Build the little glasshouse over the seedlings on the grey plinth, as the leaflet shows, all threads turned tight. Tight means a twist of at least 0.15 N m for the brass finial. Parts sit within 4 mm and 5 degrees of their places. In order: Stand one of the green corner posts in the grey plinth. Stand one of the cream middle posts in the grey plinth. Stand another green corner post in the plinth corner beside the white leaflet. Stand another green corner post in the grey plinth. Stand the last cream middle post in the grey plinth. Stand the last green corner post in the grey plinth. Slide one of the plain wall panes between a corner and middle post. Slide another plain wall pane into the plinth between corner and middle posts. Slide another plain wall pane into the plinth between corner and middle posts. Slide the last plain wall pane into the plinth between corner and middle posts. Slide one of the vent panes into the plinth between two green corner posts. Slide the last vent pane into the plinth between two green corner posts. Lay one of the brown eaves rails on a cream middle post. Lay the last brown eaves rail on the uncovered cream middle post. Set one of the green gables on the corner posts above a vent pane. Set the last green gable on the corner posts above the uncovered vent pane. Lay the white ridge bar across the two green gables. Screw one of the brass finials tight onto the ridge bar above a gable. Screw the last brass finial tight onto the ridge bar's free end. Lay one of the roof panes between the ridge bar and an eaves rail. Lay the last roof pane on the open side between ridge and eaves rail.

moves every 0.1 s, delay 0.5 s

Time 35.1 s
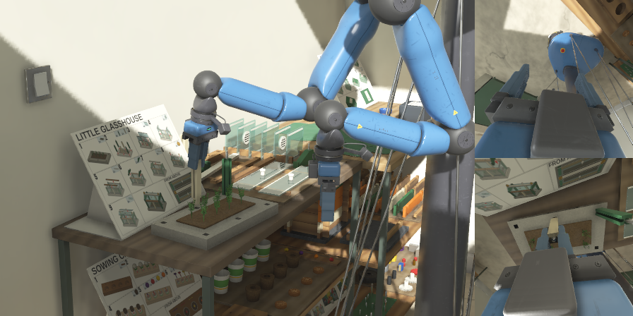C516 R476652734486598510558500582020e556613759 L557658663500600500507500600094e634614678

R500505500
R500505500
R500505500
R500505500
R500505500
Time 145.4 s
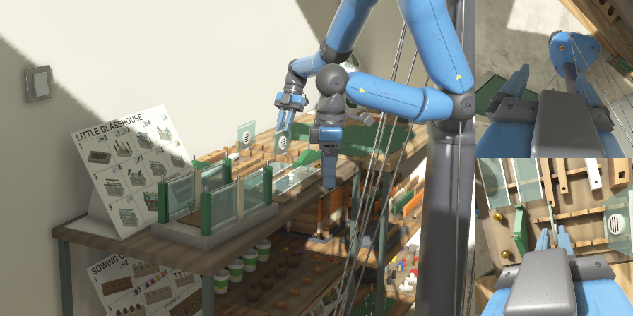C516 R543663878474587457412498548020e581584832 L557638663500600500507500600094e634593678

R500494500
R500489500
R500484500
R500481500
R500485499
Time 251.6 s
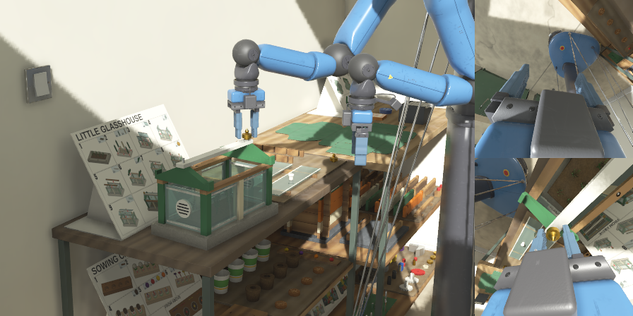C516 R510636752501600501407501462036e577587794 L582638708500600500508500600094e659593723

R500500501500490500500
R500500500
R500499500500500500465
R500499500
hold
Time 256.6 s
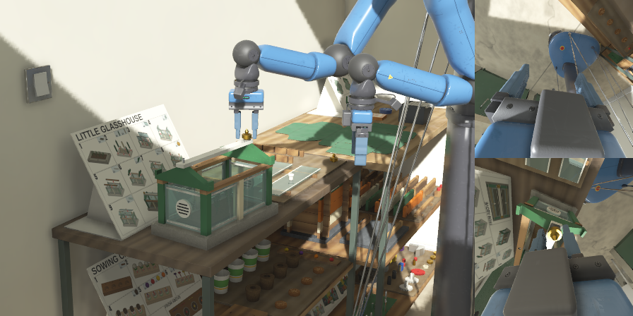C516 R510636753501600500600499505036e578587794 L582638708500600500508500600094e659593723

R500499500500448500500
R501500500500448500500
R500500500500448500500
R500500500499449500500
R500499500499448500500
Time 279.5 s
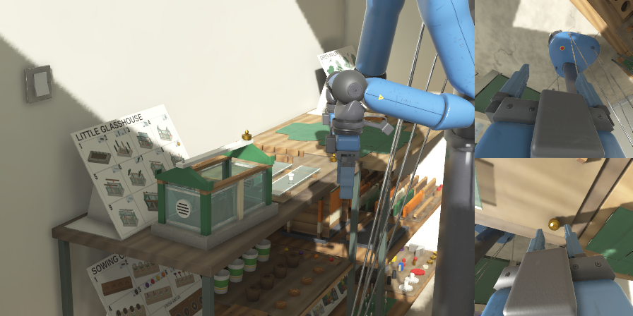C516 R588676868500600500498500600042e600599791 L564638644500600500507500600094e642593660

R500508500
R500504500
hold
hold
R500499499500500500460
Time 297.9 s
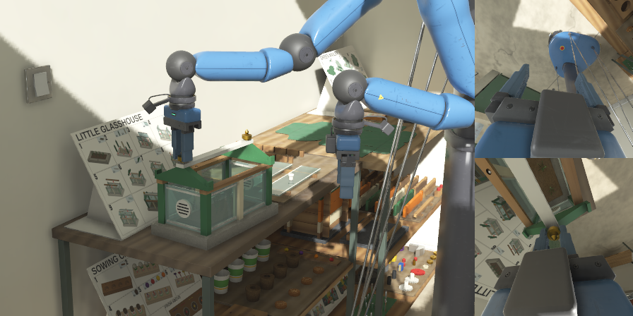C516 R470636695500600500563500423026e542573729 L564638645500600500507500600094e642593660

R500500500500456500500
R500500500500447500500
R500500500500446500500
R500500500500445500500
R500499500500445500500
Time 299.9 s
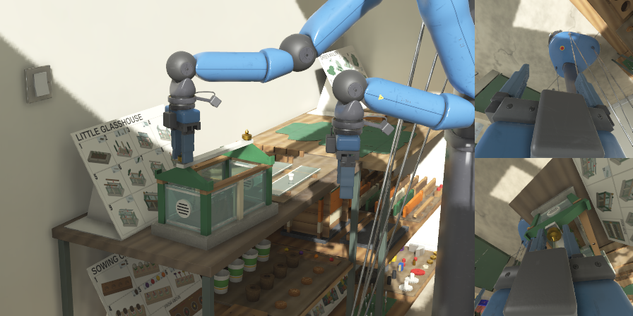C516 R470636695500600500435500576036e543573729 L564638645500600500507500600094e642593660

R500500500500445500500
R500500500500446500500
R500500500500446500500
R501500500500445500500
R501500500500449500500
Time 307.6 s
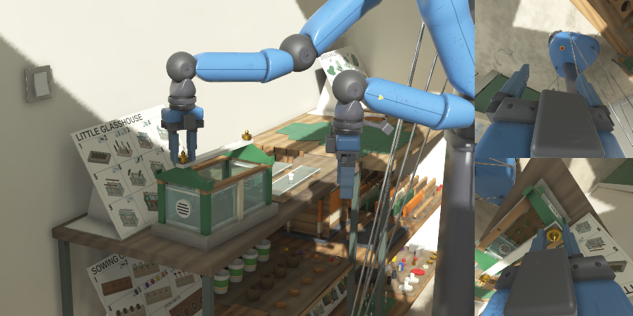C516 R470636695500600500416500445036e543573729 L564638645500600500507500600094e642593660

hold
hold
hold
hold
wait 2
R500500500500522500500
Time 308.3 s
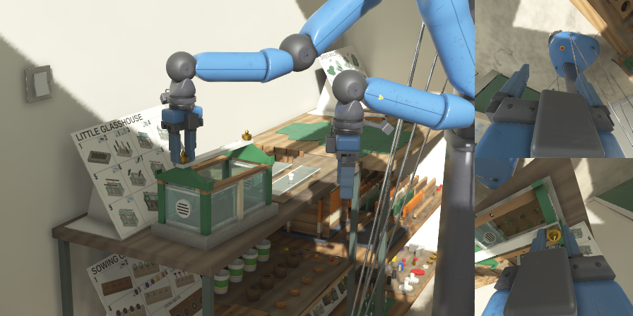C516 R470636695500600500427500431032e543573729 L564638645500600500507500600094e642593660

R500500500500544500500
R500500500500552500500
R500500500500552500500
R500500500500552500500
R500500500500552500500
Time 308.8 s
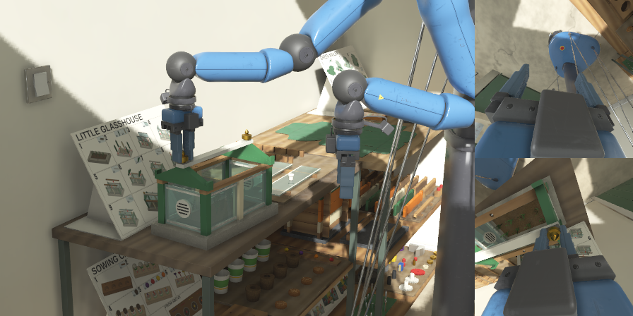C516 R470636695500600500427500432026e543573729 L564638645500600500507500600094e642593660

R500500500500552500500
R500500500500552500500
R500500500500552500500
R500500500500552500500
R500500500500552500500
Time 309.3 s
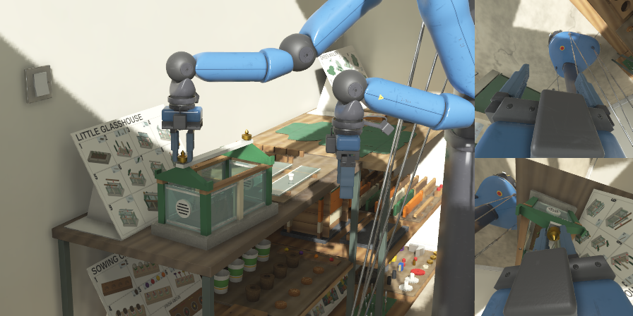C516 R470636695500600500402500517026e543573729 L564638645500600500507500600094e642593660

R500500500500552500500
R500500500500552500500
R500500500500552500500
R500500500501552500500
R500500500501552500500
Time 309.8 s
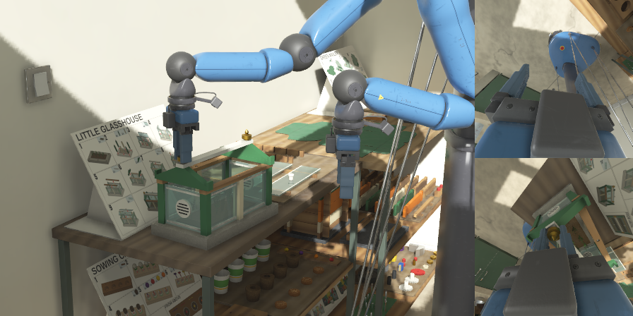C516 R470636695500600500461500592026e543573729 L564638645500600500507500600094e642593660

R500500500500552500500
R500500500500552501500
R500500500500552501500
R500500500500552500500
R500500500500553500500
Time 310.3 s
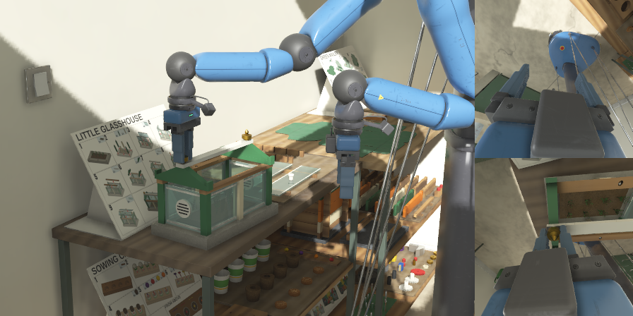C516 R470636695500600500556500583026e542572729 L564638645500600500507500600094e642593660

R500500500500553500500
R500500500500552500500
R500500500500548500510
R500500500500530500500
hold
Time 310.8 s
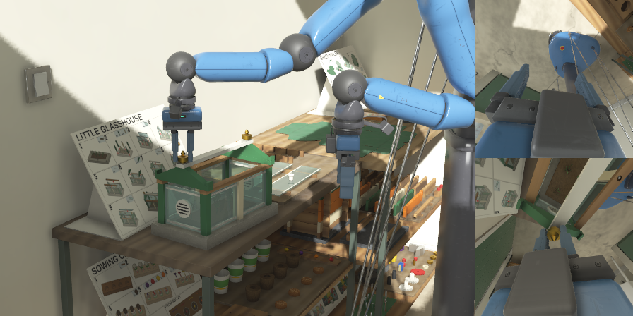C516 R470636695500600500600500498026e542573729 L564638645500600500507500600094e642593660

hold
R500500500500500500500
hold
R500499500500496500500
R501499500500477500500
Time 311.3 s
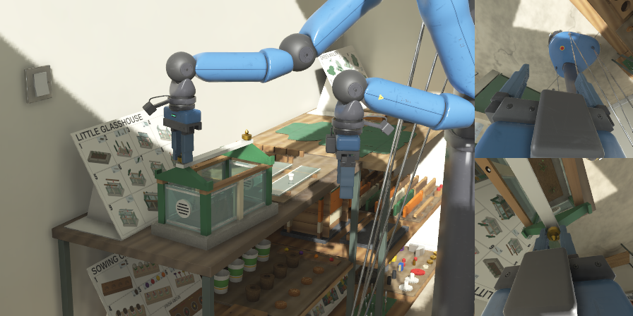C516 R470636695500600500563500423027e542573729 L564638645500600500507500600094e642593660

R501500500500456500500
R500500500500447500500
R500500500500446500500
R500500500500445500500
R500500500500446500500
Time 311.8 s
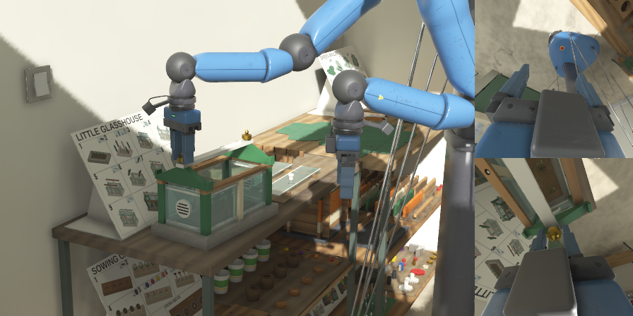C516 R470636695500600500565500424036e542573729 L564638645500600500507500600094e642593660

R500499501500446500500
R500499501500445499500
R500500500500446499500
R500500500500446500500
R500500500500445500500
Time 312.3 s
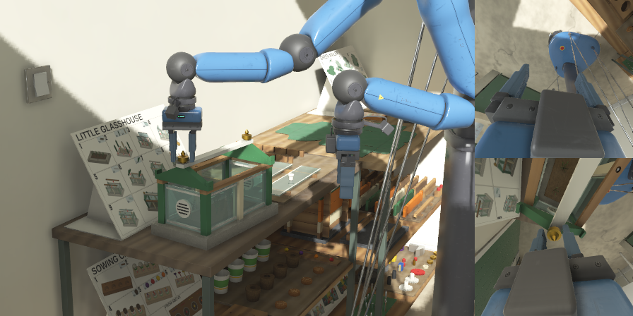C516 R470636695500600500598500519036e543573729 L564638645500600500507500600094e642593660

R501500500500445500500
R500499500500446500500
R500500500500446500500
R500500500500446500500
R501500500500445500500
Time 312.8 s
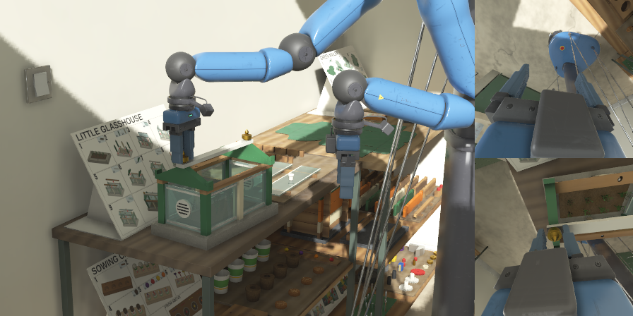C516 R470636695500600500533500594036e542573729 L564638645500600500507500600094e642593660

R500499500500445500500
R500500500500445499500
R500500500500446500500
R500499500500446500500
R501499500500446500500
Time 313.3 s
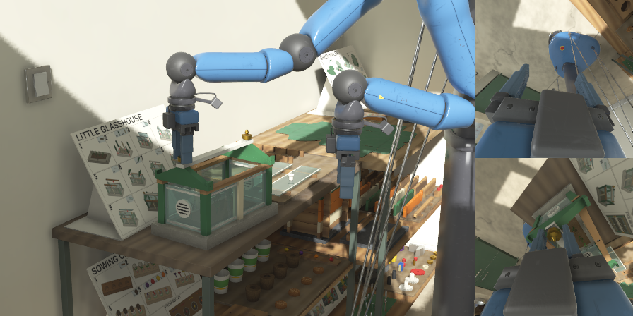C516 R470636695500600500435500576036e543573729 L564638645500600500507500600094e642593660

R500500500500445500500
R500500500500445500500
R500499500500445500500
R500500500500446500500
R500500500500450500500
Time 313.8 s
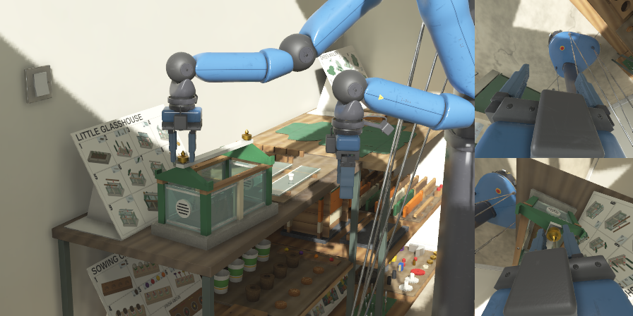C516 R470636695500600500400500493036e542573729 L564638645500600500507500600094e642593660

R500499500500469500500
R500499500500489500500
hold
R500500500500500500465
hold
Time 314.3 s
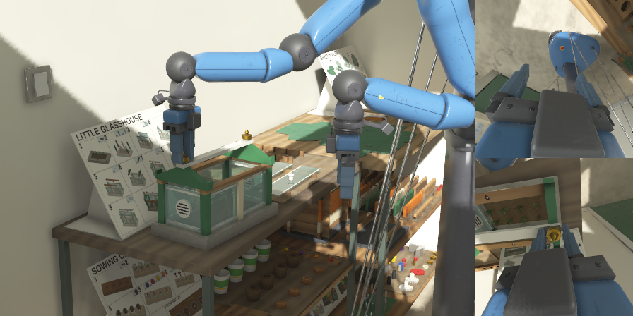C516 R470636695500600500456500410036e542573729 L564638645500600500507500600094e642593660

hold
hold
hold
hold
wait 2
R500500500500523500500
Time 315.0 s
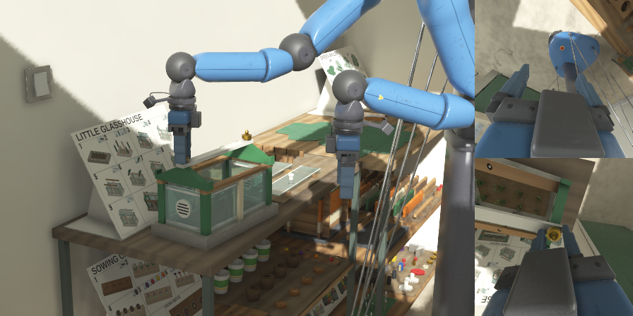C516 R470636695500600500483500401036e542572729 L564638645500600500507500600094e642593660

R500500500500546500500
R500500500500552500500
R500500500500553500500
R500500500500553500500
R500500500500553501500
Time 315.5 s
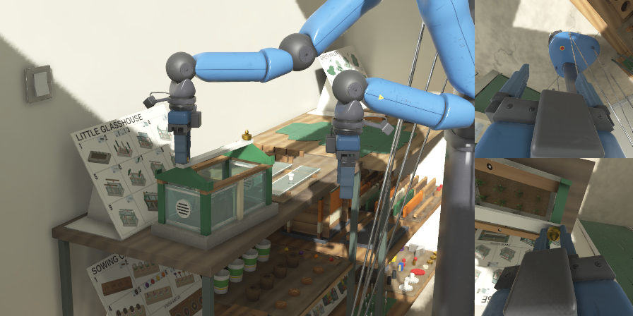C516 R470636695500600500478501402026e542572729 L564638645500600500507500600094e642593660

R500500500500553501500
R500500500500553500500
R500500500500553500500
R500500499500554500500
R500500499500554500500
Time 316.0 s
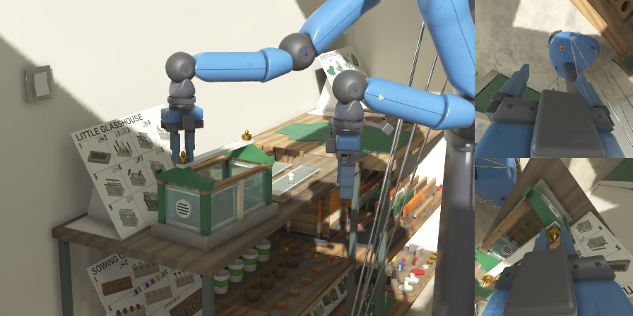C516 R470636695500600500406500466026e542572729 L564638645500600500507500600094e642593660

R500500500500553500500
R500500500500553500500
R500500500501553500500
R500500500501553500500
R500500500500554501500
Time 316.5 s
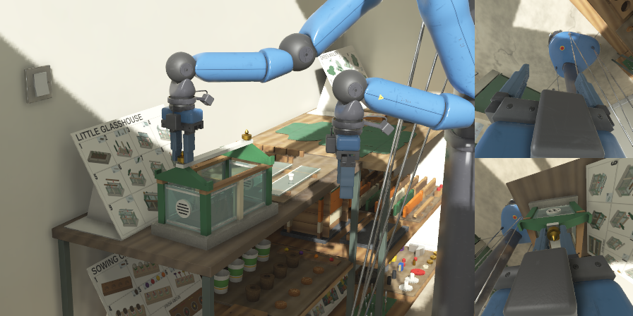C516 R470636695501600500429500570026e542572729 L564638645500600500507500600094e642593660

R500500500500553501500
R500500500500551500500
R500500500500540500500
R500500501501529500500
R500500501501524500500
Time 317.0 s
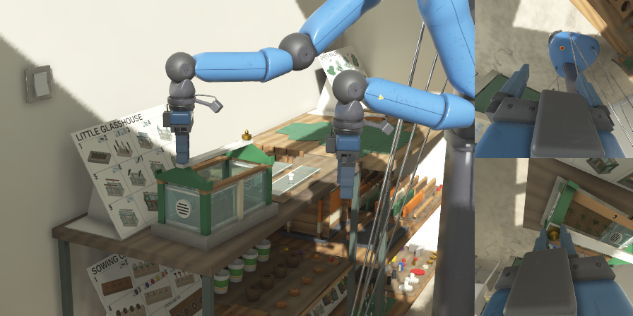C516 R470636695501600500512500599026e542572729 L564638645500600500507500600094e642593660

R500500500500521500500
R500500500500513500500
hold
hold
R500500500500504500500
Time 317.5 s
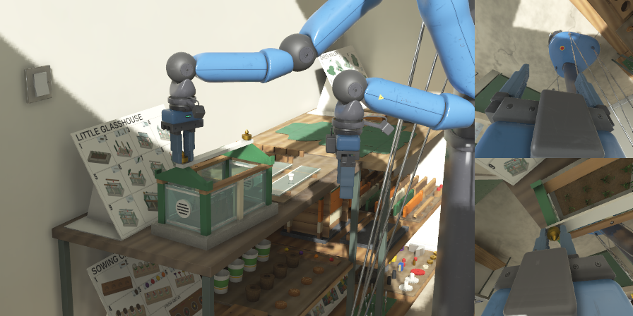C516 R470636695500600500577500563026e543573729 L564638645500600500507500600094e642593660

R500500500500507500500
R500500500500506500500
hold
hold
R500500500500507500500
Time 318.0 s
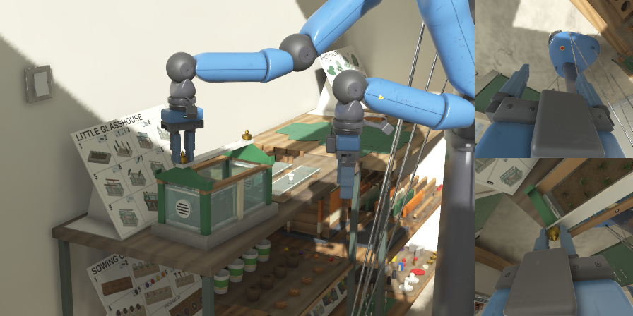C516 R470636695500600500587500550026e543573729 L564638645500600500507500600094e642593660

R500500500500512500500
R500500500500509500500
hold
hold
R500500500500501500514
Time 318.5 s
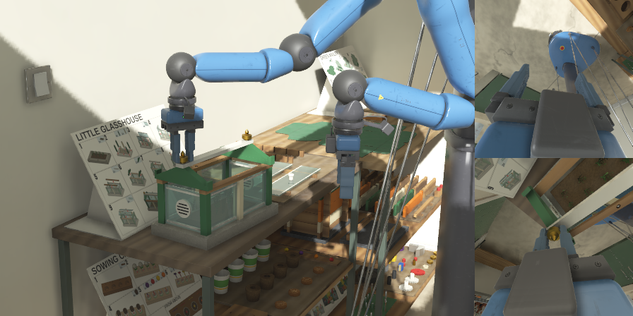C516 R470636695500600500590500543026e543573729 L564638645500600500507500600094e642593660

hold
hold
hold
hold
hold
R501498500
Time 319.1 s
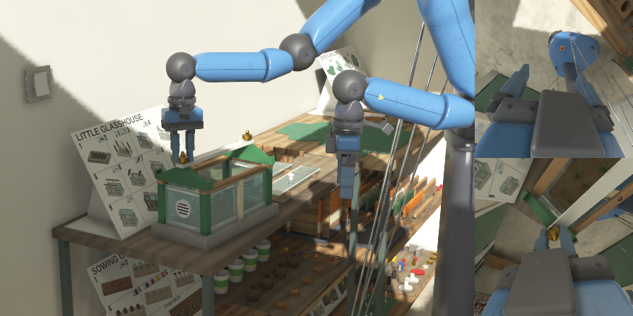C516 R470636695500600500594500533026e542573729 L564638645500600500507500600094e642593660

R501488500
R500477502
R500474509500501500500
R502478519500502500493
R506486536500504499500
R509492552500506499500
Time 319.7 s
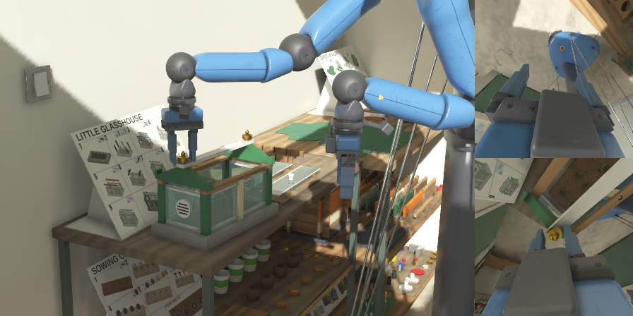C516 R470636695500600500594500533040e543573729 L564638645500600500507500600094e642593660

R513500561500508500500
R516506562501510500500
R519511561501511500500
R519514559500512501500
R521517558500512501500
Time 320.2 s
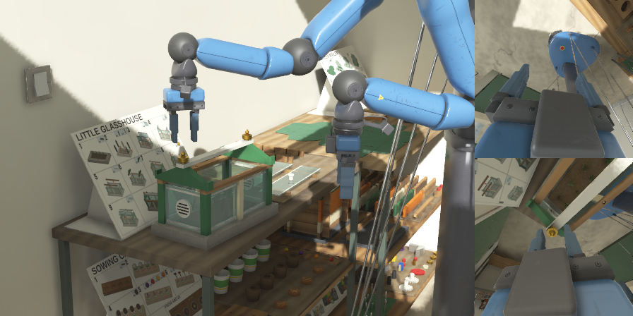C516 R471625704500600500595500530040e545577734 L564638644500600500507500600094e642593660

R522518558501512499500
R524520557501513498500
R525522555500514499500
R526523554500514499500
R526523553501513499500
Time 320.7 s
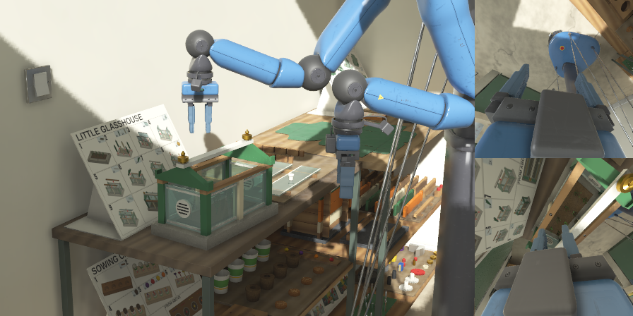C516 R480628737499600499599501511033e557590751 L564638645500600500507500600094e642593660

R527524552501513500500
R528526551501512500500
R530526549500511500500
R531527548500511500500
R532529547501510500500
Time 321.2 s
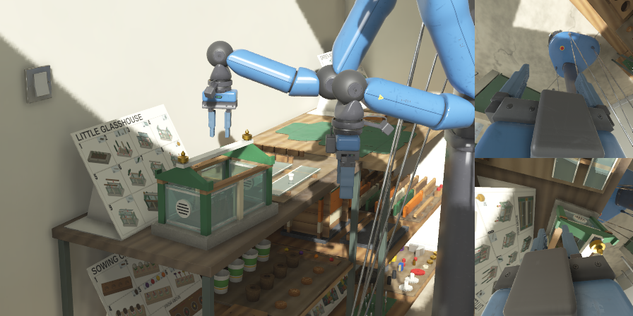C516 R493640768500600499599500486033e571598762 L564638645500600500507500600094e642593660

R532530545501509500500
R531530539501508500500
R527528532501506500500
R518525519
R508520507501501500500
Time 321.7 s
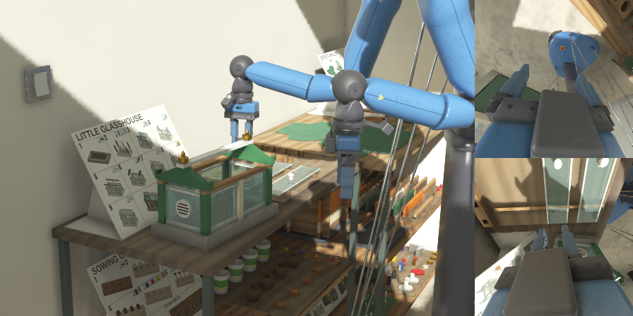C516 R509654796500600499593500464033e583602768 L564638645500600500507500600094e642593660

R502511501
hold
hold
R499500500
hold
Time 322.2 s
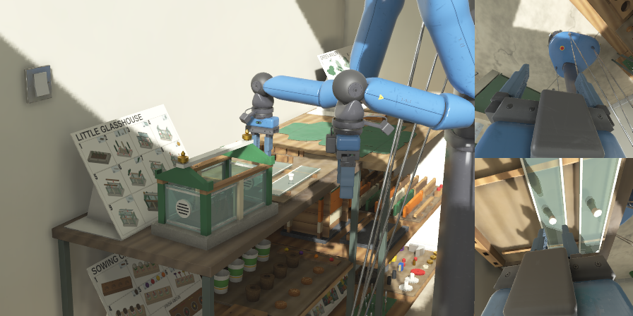C516 R524670815500600499588500452033e589603770 L565638645500600500507500600094e642593660

hold
R498502501
R497505502
R498508501
R500509500
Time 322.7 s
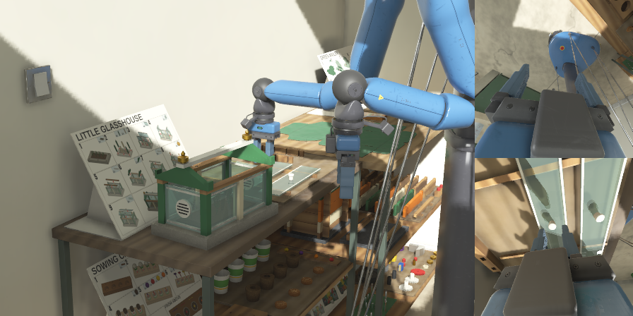C516 R524673816500600500588500452033e589603770 L564638645500600500507500600094e642593660

R500509500
R500510500
R500510500
R500509500
R500507500
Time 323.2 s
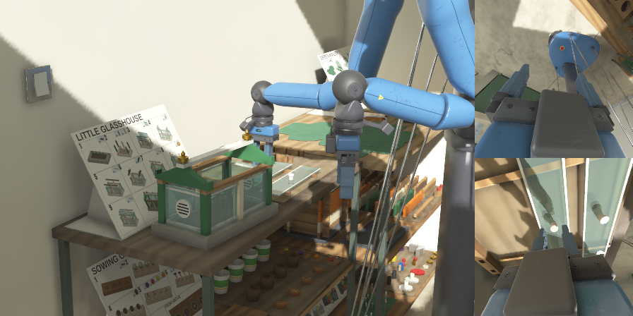C516 R524676816500600500588500452033e588602771 L564638645500600500507500600094e642593660

R500504500
R500502500
hold
hold
R500500500500500500468
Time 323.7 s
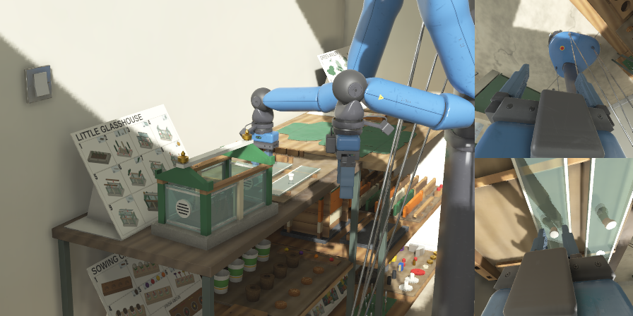C516 R524681816500600500588500452033e587602772 L564638645500600500507500600094e642593660

hold
hold
hold
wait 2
R500499500
R500496500
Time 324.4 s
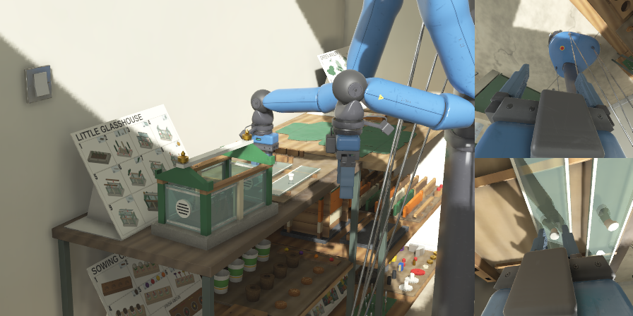C516 R523682816500600500588500452033e587602772 L564638645500600500507500600094e642593660

R500492500
R501488500
R500486500
R500489500
R500494500
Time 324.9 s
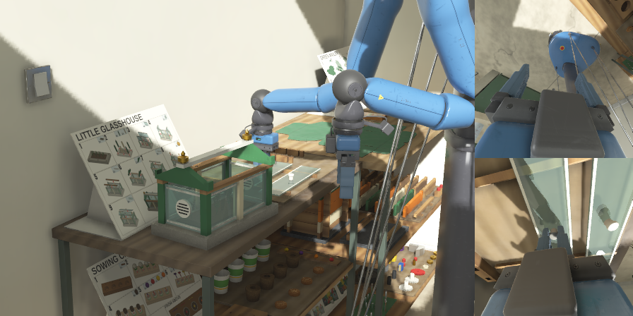C516 R523682816500600500588500452017e587602772 L564638645500600500507500600094e642593660

hold
R500499500
hold
hold
hold
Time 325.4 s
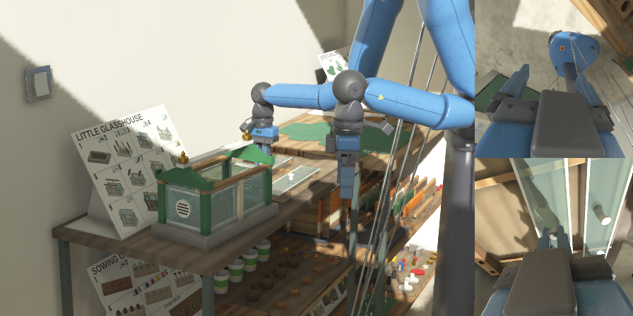C516 R524676816500600500588500452017e588602771 L564638645500600500507500600094e642593660

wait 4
R490493496500501499500
R479486492499501498500
R467478487497501496500
R459472483496501494500
R456468476496501492500
R458468469495501492500
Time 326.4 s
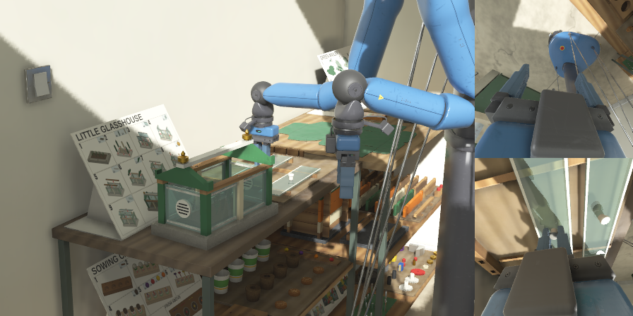C516 R523675816500600500587500451017e588602771 L564638645500600500507500600094e642593660

R462470462494502491500
R467471457493502490500
R472472452493502490500
R475474449493502491500
R479476446493502491500
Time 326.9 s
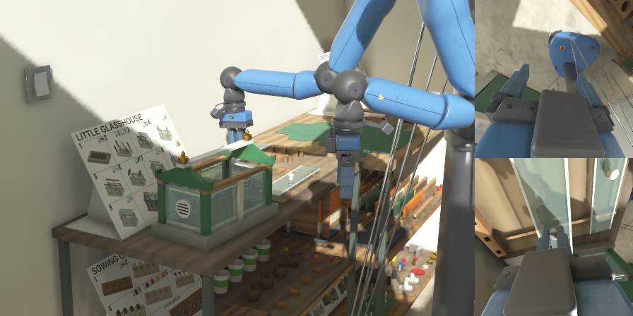C516 R501660804512599493585486450017e567594776 L564638645500600500507500600094e642593660

R482477444493502491500
R485479443494502491500
R488481441494502491500
R491483440494502493500
R493486441495502495500
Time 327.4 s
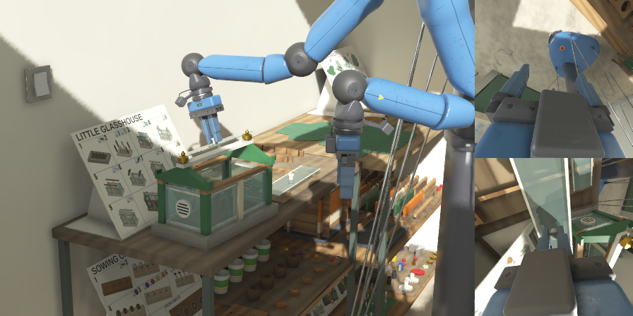C516 R486646780528594482580466450017e549584773 L564638645500600500507500600094e642593660

R496492447497501496500
R499499456
R501507473499501499500
R502511488
R502508497
